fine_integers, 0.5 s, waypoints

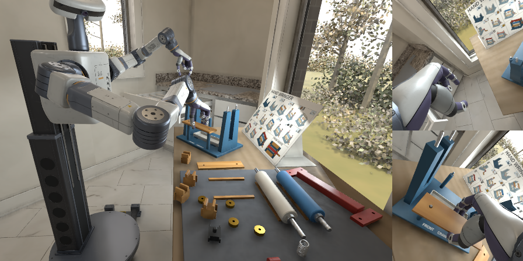R 538 22 947, 4 0 -100, 78 63 3, 46, tips 15 15 124, 24 77 125, 6 77 125, -10 42 57, -22 41 52. L 470 350 1151, 0 0 -100, -98 -20 0, 25, tips 15 -19 124, 15 -75 125, 6 -43 74, -10 -41 66, -22 -39 60. Base. Camera 449 -893 1258, 8 93 -35, 100 -7 4
53757,2159,94662,13405,27952,271,4635,1544,1528,12421,2379,7657,12543,626,7670,12548,-1042,4183,5747,-2175,4110,5233,47005,34959,115057,24346,-19802,37,2544,1490,-1874,12425,1527,-7500,12526,629,-4336,7441,-1006,-4056,6584,-2163,-3887,5952,0,0,0

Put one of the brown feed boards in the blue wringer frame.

53758,2158,94462,13410,27942,273,5121,1534,1188,12430,2387,8023,12550,626,8032,12538,-1059,4202,5715,-2110,4029,5301,47032,34959,115030,24347,-19801,37,2529,1504,-1878,12400,1552,-7463,12548,629,-4344,7470,-1010,-4062,6560,-2140,-3880,5950,0,-5,1
